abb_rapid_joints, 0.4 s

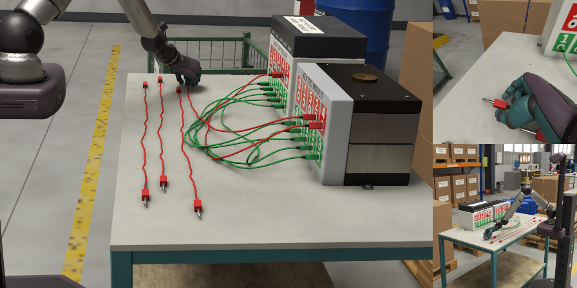R joints -47 50 -5 96 17 -16 42, 515 447 14, 2 57 -82, 100 -4 0, 14, tips 16 26 124, 15 67 125, 6 44 74, -10 40 66, -21 39 60. Torso joints 679. Base. Camera 357 -1601 574, 12 93 -36, 99 -11 5
MoveAbsJ [-47.2,50.4,-4.8,96.3,16.7,-15.9,41.7], vmax, fine, tool0;
g_MoveTo 14.1;
Set_thumb [15.8,26.3,124.1];
Set_index [14.8,67.3,125.0];
Set_middle [6.3,43.5,74.1];
Set_ring [-9.8,40.0,66.0];
Set_little [-21.3,38.9,59.6];
Set_torso [679.1];
Set_base [0.0,0.0,0.0];

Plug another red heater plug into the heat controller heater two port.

MoveAbsJ [-47.3,50.6,-4.9,96.2,16.8,-15.9,41.7], vmax, fine, tool0;
g_MoveTo 0.0;
Set_thumb [17.2,48.3,117.3];
Set_index [18.3,45.5,118.1];
Set_middle [6.4,43.5,70.1];
Set_ring [-9.8,40.0,62.2];
Set_little [-20.3,39.4,55.8];
Set_base [0.1,-0.1,0.0];
